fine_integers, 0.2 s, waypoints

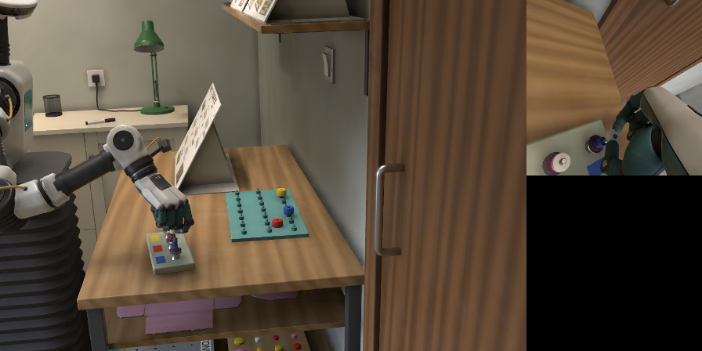R 502 -535 78, 0 0 -100, 76 -65 0, 5, tips 17 32 106, 18 60 108, 7 45 64, -10 43 57, -21 41 52. Base. Camera 557 -1765 594, 11 95 -30, 99 -13 -3
50217,-53493,7842,-28553,-13085,11,486,1742,3238,10647,1819,5977,10823,677,4470,6427,-998,4272,5729,-2140,4081,5220,0,0,0

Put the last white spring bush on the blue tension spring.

50222,-53530,6982,-28625,-12887,-62,0,1712,3434,10536,1907,5482,10599,677,4494,6490,-1008,4297,5711,-2090,4044,5268,-1,1,-1
